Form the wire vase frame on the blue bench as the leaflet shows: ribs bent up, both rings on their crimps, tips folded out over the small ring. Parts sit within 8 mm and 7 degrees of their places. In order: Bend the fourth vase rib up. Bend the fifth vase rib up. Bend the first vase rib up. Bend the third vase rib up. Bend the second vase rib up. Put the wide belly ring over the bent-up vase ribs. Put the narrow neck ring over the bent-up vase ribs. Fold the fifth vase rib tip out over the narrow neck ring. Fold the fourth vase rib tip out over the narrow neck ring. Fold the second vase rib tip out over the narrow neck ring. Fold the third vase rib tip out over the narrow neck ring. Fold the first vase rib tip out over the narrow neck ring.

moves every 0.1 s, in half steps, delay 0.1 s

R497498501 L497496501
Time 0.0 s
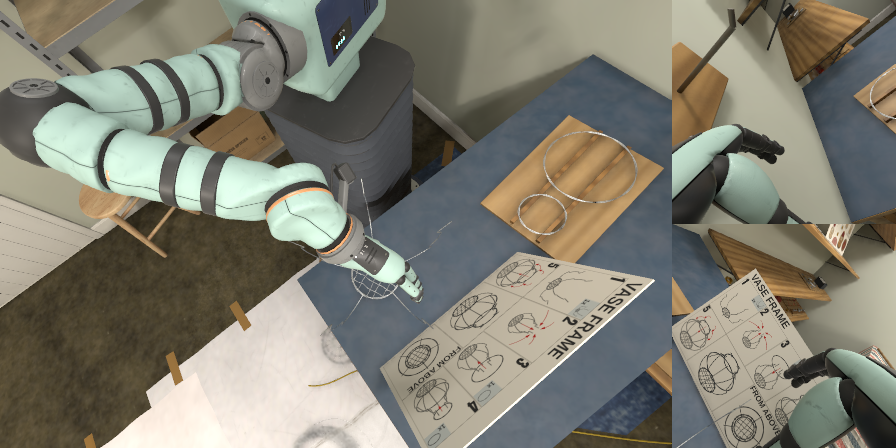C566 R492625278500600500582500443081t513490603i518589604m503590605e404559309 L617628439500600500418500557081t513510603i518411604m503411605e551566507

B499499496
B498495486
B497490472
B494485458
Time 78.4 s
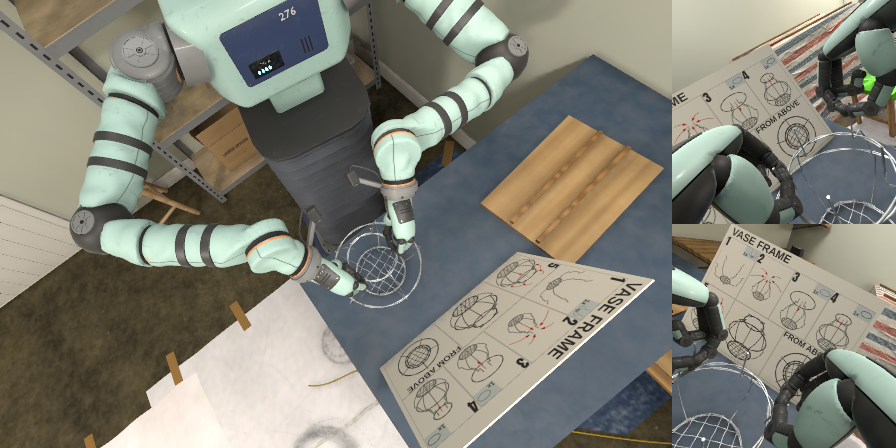C566 R474660284525593527565505425000t515533590i517542592m505537557e374611297 L492663300470593479457506590000t515466590i516459591m506463556e549635379

R485520478t503519487i504483486m500500497 Li504515487
R486524480 Lm500499499
R487528486i504483485m500501498
R493530489t503520486
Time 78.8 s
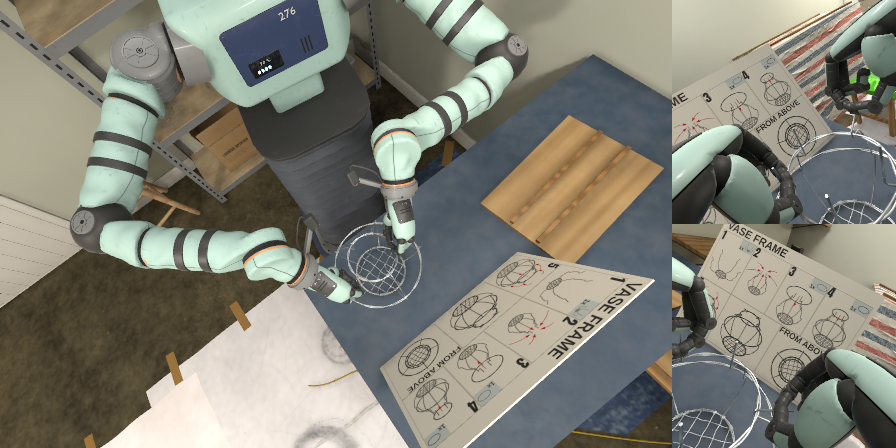C566 R473663282525593527566505425000t515534590i517541591m505537555e373612298 L492663300470593479457506590000t515465590i516458591m506463554e549635379

R495532493m500501499 Lt503482487i504516487
R496534495 L502502497
R499534497m500500499 L500502496t503483487
R501530498t503519487i504483486 L498500495i504515487
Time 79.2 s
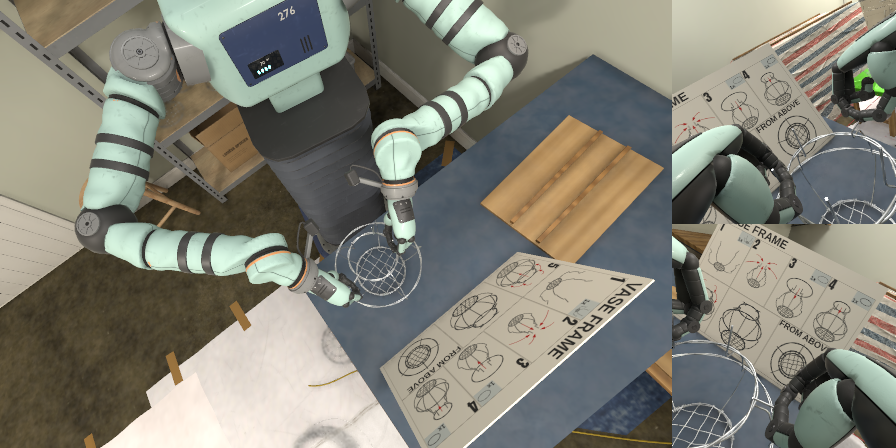C566 R472667281525593527565504424000t515534590i517541591m505538553e373615298 L492663300470593479457506590000t515465591i516459591m506462554e549635379

Rt503517489i503486489 L498500495
Rt503518488i503485488 L498502495t503482487i504516487
R500508500 L498502496t502485490i503513490m500500499
R500500500t503519487i503484487 L498500496t501489493i502510493
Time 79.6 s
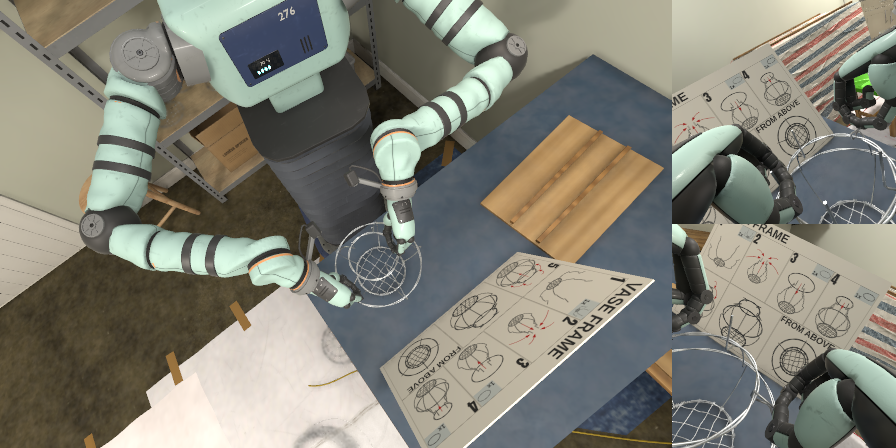C566 R472669281525593527565504424000t515534590i517541591m505538553e373616298 L492663300470593479457506590000t515465590i516459591m506462554e549635379

Ri504484486 Lt501491494i502508494
R500500500t504520486 Lt502489493i502510493
R500500500 Lt502486491i503512491
Rt504519487i504484486 Lt503484489i504514489
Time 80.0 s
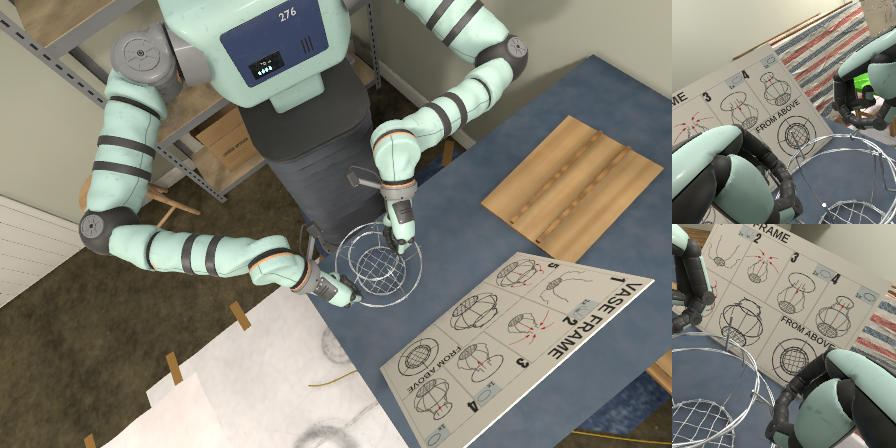C566 R472669281524593527565505424000t515534590i516541591m505538553e373616298 L492663300470593479457506590000t515466590i516459591m506462553e549635379

Ri504484487 Lt503482487i504516487
Rt503518487 Lt503480485i504517485
Rt503518488i503485487 Lt503483487i504515487m500500499
Rt503515490i503487490 Lt502488491i503511491m500500498
Rt502511492i502491492m500501498 Lt501492494i502507494
Rt501507495i501495495 Lt500497497i501503497m500499498
Rt501503497i501498497m500501498 Lt500500499i501499500m500499499
Rt500501498i501500499m500499500 Lt500501499i500498500m500500501
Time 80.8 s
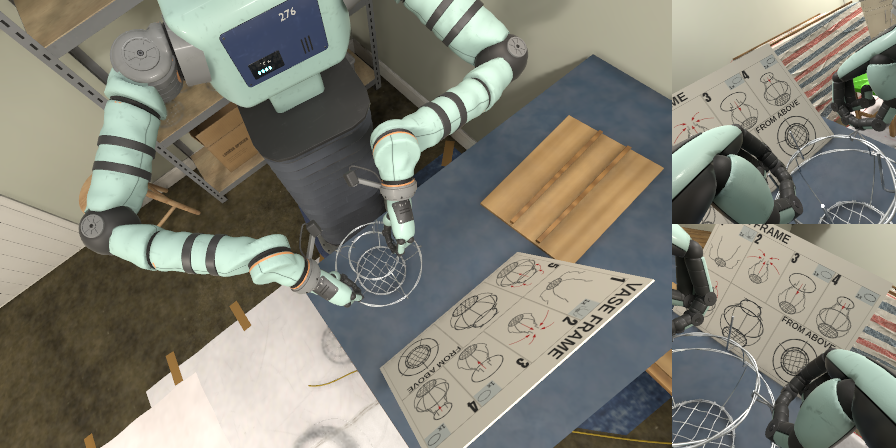C566 R472669281524593527565505424000t515535590i517542591m505538551e373616298 L492663300470593479457506590000t515466590i516458591m506462551e549635379

R498498495t500496499i500505500m500499504 L499498497t500504500i499494501m500502505
R498494495t500492501i498511502m500498506 L499494497t500507501i499491501m500502509
R499488497t500491501i498511501m500500508 L499488497t500507501i499491501m499501509e511486504
R499474497i498507501m500501506 L498474496m499500507
